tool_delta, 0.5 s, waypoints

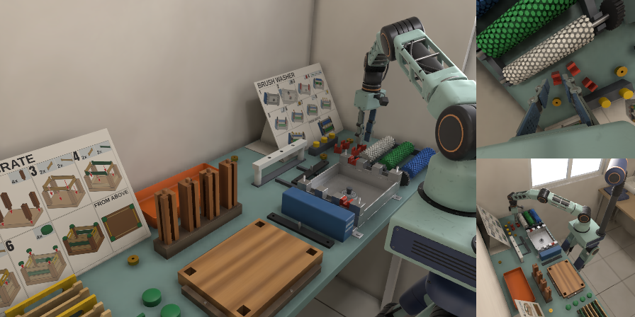R 472 595 1360, 0 100 0, -85 0 -53, 34. Base. Camera 654, 0 45 89, 100 0 0

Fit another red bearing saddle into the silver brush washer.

R498499526500500500500 B500500500
